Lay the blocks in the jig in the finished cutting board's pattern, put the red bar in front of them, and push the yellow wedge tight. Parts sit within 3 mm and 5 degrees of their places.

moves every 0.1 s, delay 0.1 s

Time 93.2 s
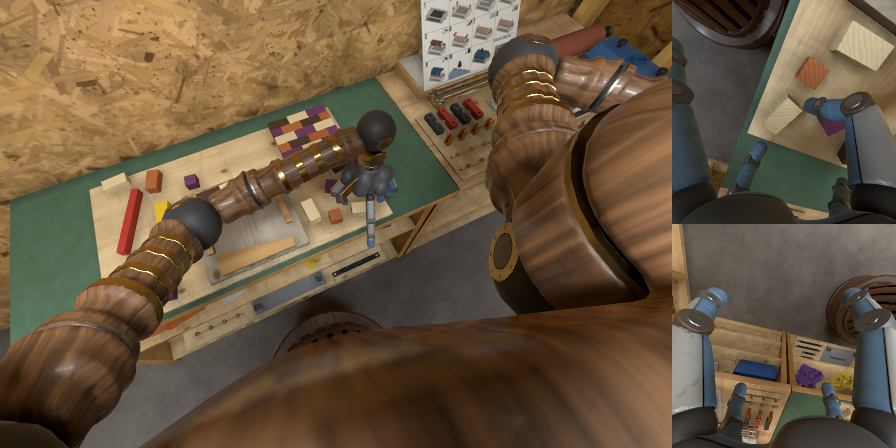C565 R663650311500600500400500509195t500390679i609500679m500609679r391500679e578590369 L514687356499600500401498488083t500552679i646500657m500448679r356500659e423631307

L499503499501500499500
hold
hold
L498503498
L497507496
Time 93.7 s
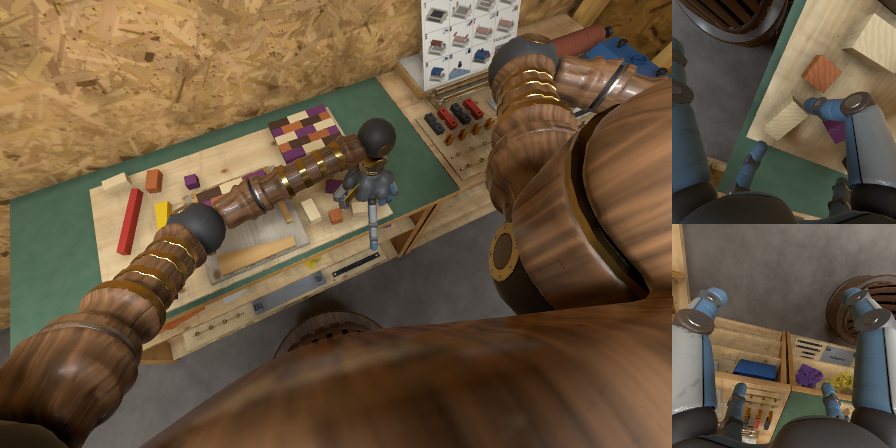C565 R663650311500600500400500509195t500390679i609500679m500609679r391500679e578590369 L515691356500600500401500487083t500552679i646500657m500448679r356500659e424632306

L498511496
L499513498
L499510499
L499505499
hold
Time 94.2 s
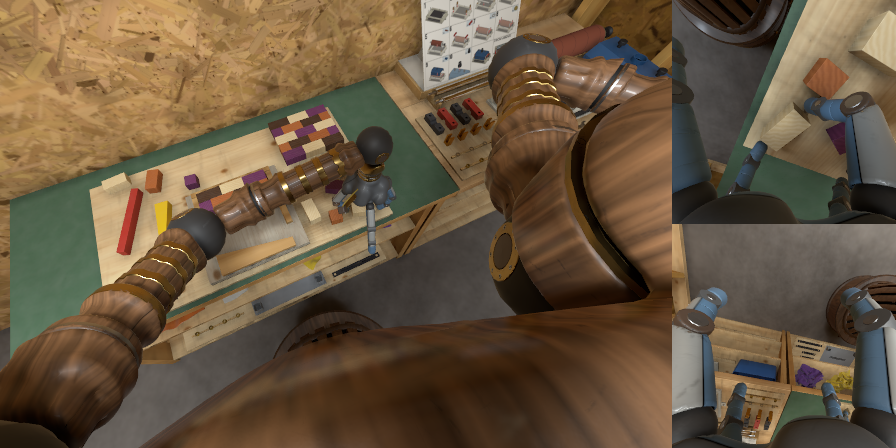C565 R663650311500600500400500509195t500390679i609500679m500609679r391500679e578590369 L514696355500600500401500487083t500552679i646500657m500448679r356500659e423634304

hold
hold
L500500498t500495500m500506500r498500498
Lt500489500m500511500
Lt500488500m500512500
Lm500508500
